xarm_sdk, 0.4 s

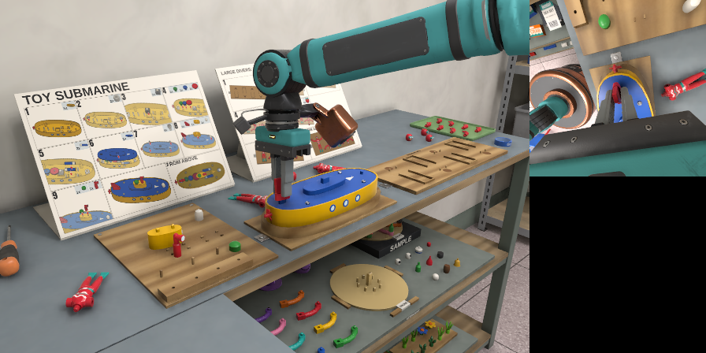R 690 10 84, -9 12 -99, 95 -30 -12, 13. Base. Camera 255 755 460, 50 -78 -38, -84 -54 -1
arm.set_servo_cartesian([689.6, 10.1, 83.7, -173.0, -4.8, 71.7])
arm.set_gripper_position(100)
base.move(0.0, 0.0, 0.0)

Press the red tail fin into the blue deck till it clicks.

arm.set_servo_cartesian([687.7, 13.5, 81.5, -174.8, -3.9, 71.8])
arm.set_gripper_position(3)
base.move(-0.1, 0.1, 0.0)
